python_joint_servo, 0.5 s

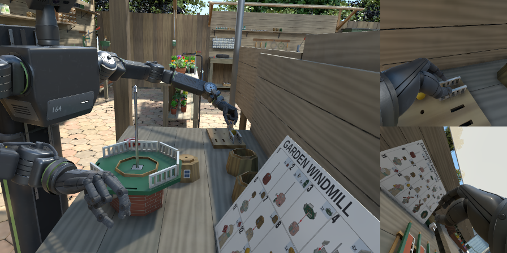R joints 77 80 -104 126 -26 -52 92, 538 -324 168, 72 -22 -66, 70 22 68, 23, tips 13 22 104, 20 57 106, 6 57 106, -8 34 56, -18 33 50. L joints 42 81 -57 65 135 -35 -6, 533 555 100, 29 -57 -77, -89 -45 0, 9, tips 12 -24 105, 13 -55 105, 5 -37 62, -9 -34 56, -18 -33 50. Torso joints 636. Base. Camera 795 -638 462, -35 88 -31, 92 38 4
right.servo_j([1.345, 1.399, -1.816, 2.205, -0.449, -0.914, 1.600])
right.gripper.move(0.023)
right.move_thumb(0.013, 0.022, 0.104)
right.move_index(0.020, 0.057, 0.106)
right.move_middle(0.006, 0.057, 0.106)
right.move_ring(-0.008, 0.034, 0.056)
right.move_little(-0.018, 0.033, 0.050)
left.servo_j([0.734, 1.405, -1.000, 1.139, 2.362, -0.604, -0.104])
left.gripper.move(0.009)
left.move_thumb(0.012, -0.024, 0.105)
left.move_index(0.013, -0.055, 0.105)
left.move_middle(0.005, -0.037, 0.062)
left.move_ring(-0.009, -0.034, 0.056)
left.move_little(-0.018, -0.033, 0.050)
torso.move(0.636)
base.move(0.000, 0.000, 0.000)

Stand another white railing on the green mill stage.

right.move_little(-0.018, 0.033, 0.049)
left.servo_j([0.669, 1.333, -0.987, 1.096, 2.404, -0.549, -0.182])
left.move_index(0.013, -0.054, 0.105)
